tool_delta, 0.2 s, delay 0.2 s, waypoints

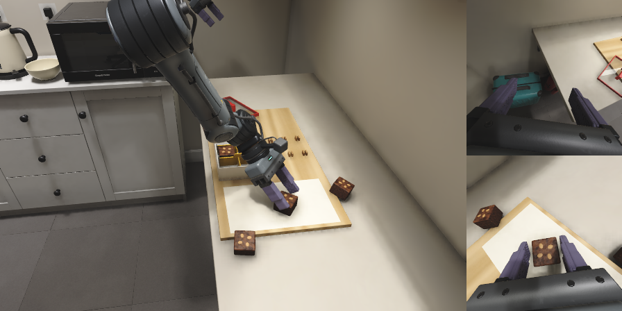R 133 572 587, 58 74 -34, -50 0 -87, 55. L -78 405 1525, 68 68 -26, -36 0 -93, 94. Base. Camera 626, 0 61 80, 100 0 0

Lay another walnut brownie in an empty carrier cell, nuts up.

R500500500500500500490 L500500500 B500500500
